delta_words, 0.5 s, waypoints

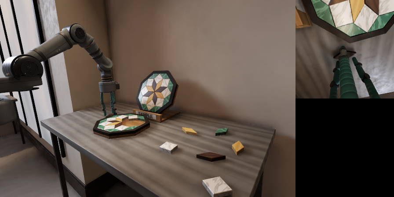R -254 289 1003, 0 100 0, -16 0 -99, 56. Base. Camera 317, -1 21 98, 100 6 0

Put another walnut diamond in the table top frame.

R down 4 tipaway 0 close 18
